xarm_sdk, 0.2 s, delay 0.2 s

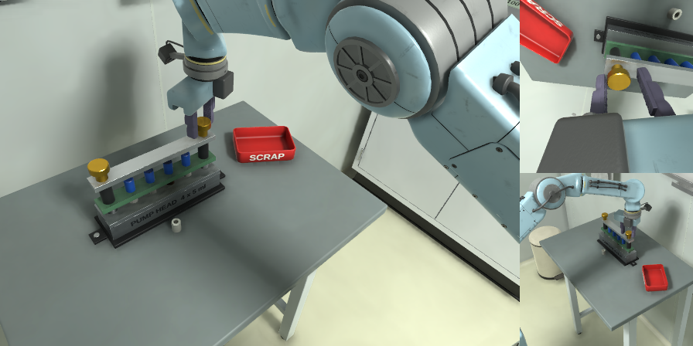R 732 37 150, 0 0 -100, -39 92 0, 39. Camera 297 335 527, 50 -52 -69, -65 -75 8
arm.set_servo_cartesian([732.1, 37.1, 150.1, -179.8, -0.1, -157.4])
arm.set_gripper_position(466)

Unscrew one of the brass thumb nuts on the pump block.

arm.set_servo_cartesian([726.5, 37.7, 149.9, -179.9, -0.2, -176.7])
arm.set_gripper_position(254)
